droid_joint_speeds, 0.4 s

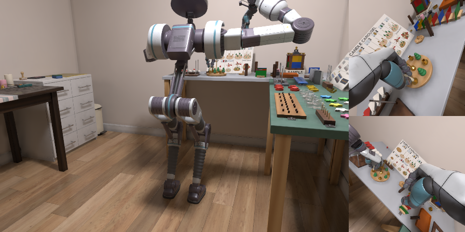R joints 148 85 -67 130 102 -91 32, 500 -345 1148, 0 0 -100, 96 30 0, 30, tips 21 33 153, 34 83 155, 9 83 154. L joints 112 34 -71 130 50 -85 50, 626 -49 893, 13 5 -99, -80 60 -7, 2, tips 21 -44 153, 34 -66 155, 9 -68 154. Torso joints 276. Base. Camera -1533 -490 1032, 91 33 -26, 33 -94 -2

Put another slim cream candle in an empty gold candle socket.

[0.00, 0.00, 0.00, 0.00, 0.00, 0.00, 0.00, 0.75, 0.000, 0.000, 0.000, 0.000, 0.000, 0.000, 0.000, 0.000, 0.000, 0.00, 0.00, 0.00, 0.00, 0.00, 0.00, 0.00, 0.86, 0.000, 0.019, 0.001, 0.002, -0.028, 0.000, 0.000, -0.025, 0.000, 0.000, 0.000, 0.000, 0.000]
